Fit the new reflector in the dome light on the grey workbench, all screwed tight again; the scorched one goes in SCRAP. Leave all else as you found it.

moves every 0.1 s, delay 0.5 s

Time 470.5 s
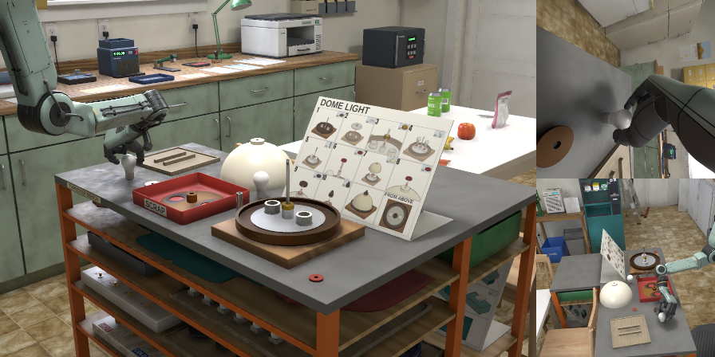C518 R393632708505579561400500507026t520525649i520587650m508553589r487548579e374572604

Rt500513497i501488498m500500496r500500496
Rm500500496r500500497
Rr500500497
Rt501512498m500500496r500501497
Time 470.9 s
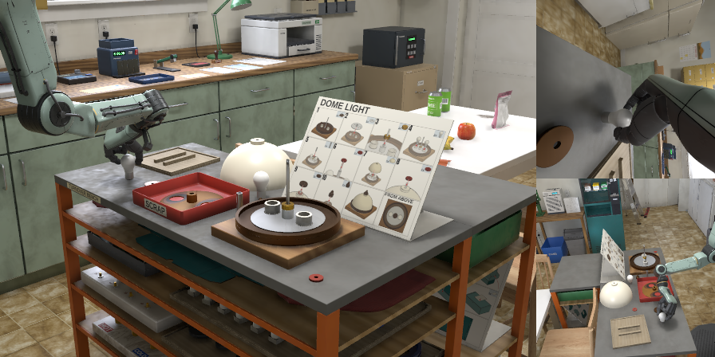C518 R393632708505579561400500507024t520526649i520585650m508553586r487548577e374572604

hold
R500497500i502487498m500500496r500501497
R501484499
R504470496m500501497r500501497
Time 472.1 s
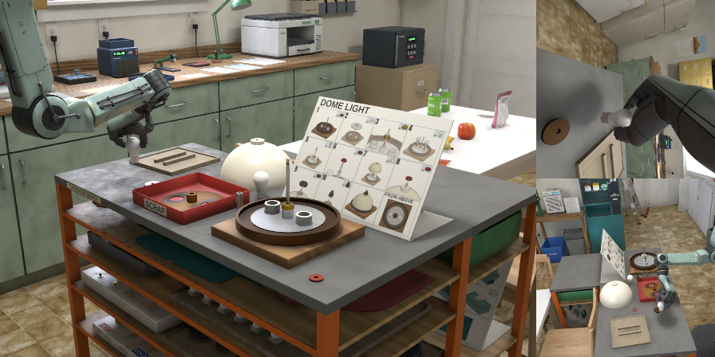C518 R405616696513579560402500520024t519527649i520585650m508554576r487551567e372574598

R539498463499513499500
R539498463499513499500
R539499463499513499500
R539499464499513499500
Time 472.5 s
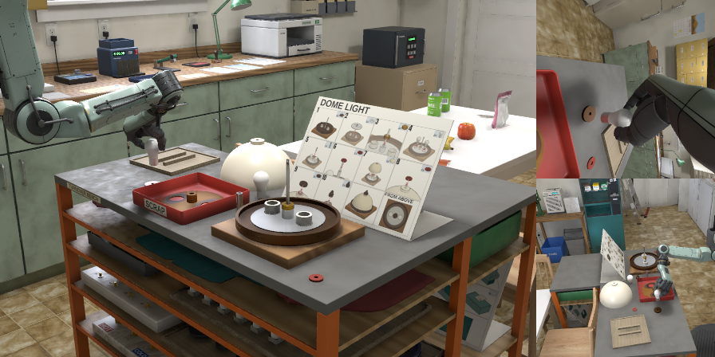C518 R421615682521578558407499536024t519527649i520585650m508554576r487552567e369574592

R539498464499513500500
R539498463499513500500
R539498463499512499500
R539498463499512499500
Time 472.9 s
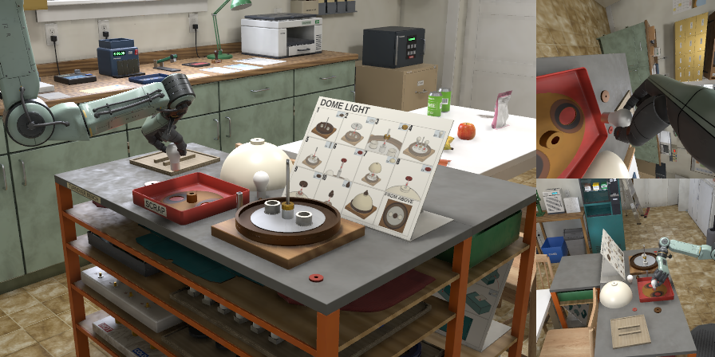C518 R439613666532578553415499553024t519526649i520585650m508554576r487552567e369574590

R540498464499513500500
R540498464499513500500
R540498464499513499500
R539498464499513499500
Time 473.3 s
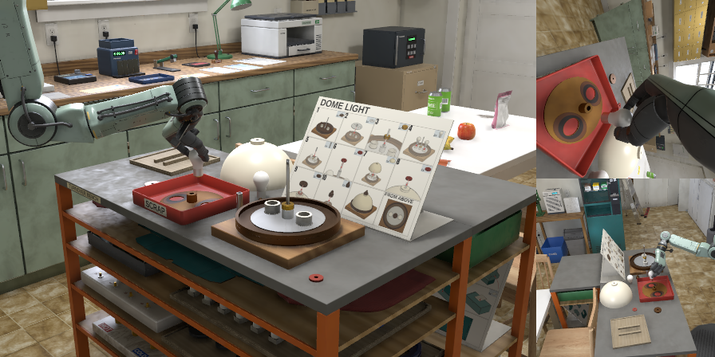C518 R456612649541579546426499568024t519527649i520585650m508554576r487552567e374574590

R539497463499513500500
R539497463499513500500
R539498464499513500500
R537499466499512500500
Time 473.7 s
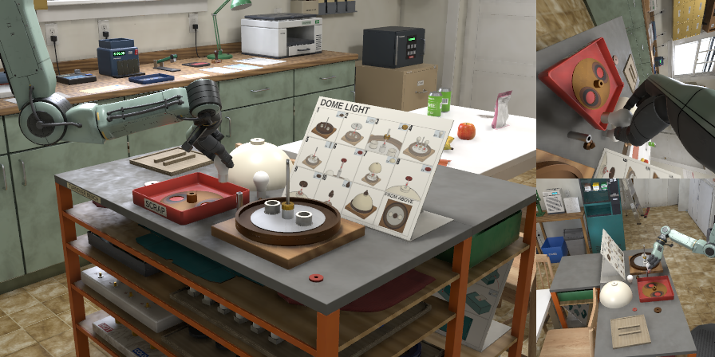C518 R474611633549579537440499580024t519527649i520585650m508554576r487552567e382573588

R528504474499509499500
R517508484499506499500
R508506493
hold
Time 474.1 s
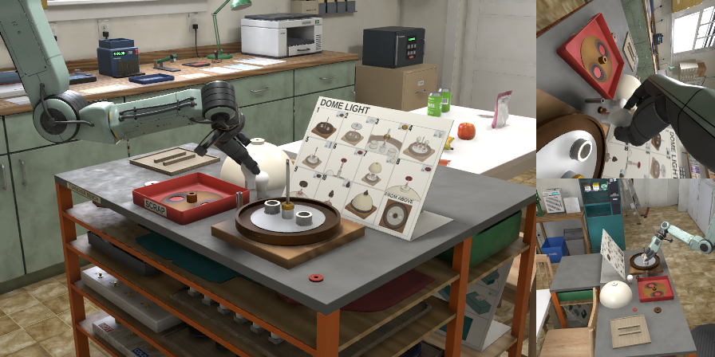C518 R492610616555579527457499590024t519527649i520585650m508554576r487552567e392570584

R500500500
hold
Rt502513498i501489498m500500499
hold
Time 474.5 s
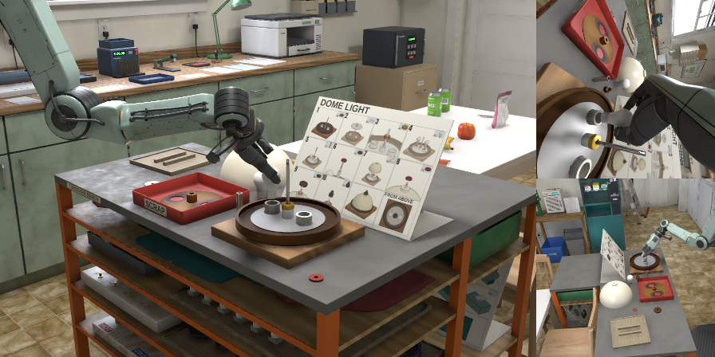C518 R501612608558579521466500594024t519526649i520585650m508554576r487552567e398568582

hold
R499501500
R499503500
R499505500
R499505500
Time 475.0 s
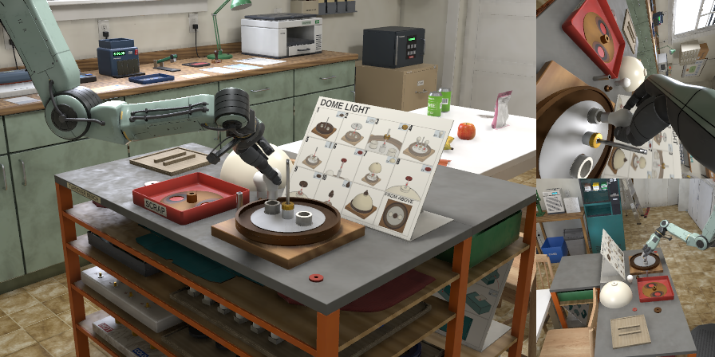C518 R501612608558579521466500594024t520527649i520585650m508554576r487552567e398568582

R499505500
R499505500
R500505500
R500505500
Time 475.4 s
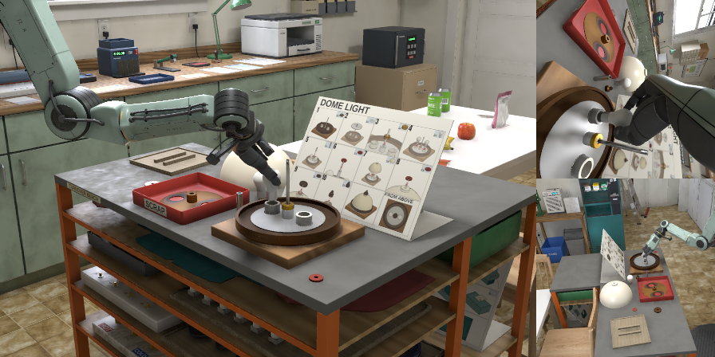C518 R501614608558579521466500594024t520527649i520585650m508554575r487552567e397568582

R500505500
R500505500
R500504500
R499502500
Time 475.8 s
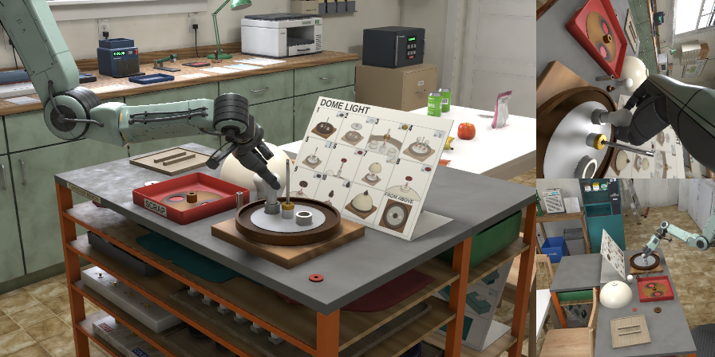C518 R500616608558579521466500594024t520527649i520585650m508554575r487552567e397568582

R500500500
R500500500
hold
R499500500
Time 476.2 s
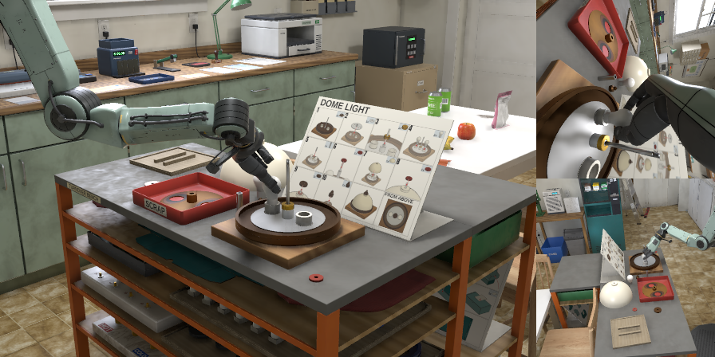C518 R501618608558579521466500594023t520527649i519585650m508554575r487552567e397568582

hold
hold
R499500503501513500500
R499500505501527500500
R499500506500531500500
